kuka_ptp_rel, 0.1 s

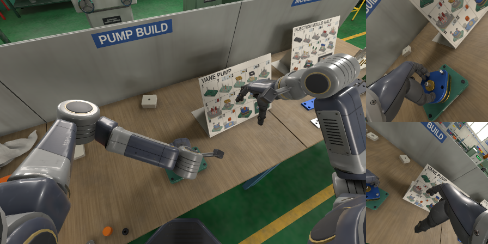R joints 56 56 -53 114 58 -97 10, 463 -221 301, 0 0 -100, 92 39 0, 95, tips 15 -8 124, 23 102 125, 6 102 125, -10 40 66, -21 39 59. L joints 8 69 -113 102 29 -90 117, 394 -7 89, 0 1 -100, -99 -17 0, 46, tips 15 -17 124, 24 -80 125, 6 -76 125, -10 -41 64, -22 -39 58. Torso joints 653. Base. Head 0 53. Camera 108 -1 706, 60 0 -80, 0 -100 0

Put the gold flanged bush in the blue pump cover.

L: PTP_REL {A1 0.12, A2 0.19, A3 0.21, A4 0.12, A5 0.19, A6 -0.06, A7 -0.21}
L: GRIP(24.1)
L: SET_thumb({thumb_x 1.0, thumb_y -7.8, thumb_z -2.0})
L: SET_index({index_x -0.5, index_y 4.1, index_z -1.0})
L: SET_middle({middle_x 0.3, middle_y 3.2, middle_z -1.0})
L: SET_ring({ring_x 0.0, ring_y -0.6, ring_z -2.9})
L: SET_little({little_x 0.3, little_y -0.4, little_z -1.7})
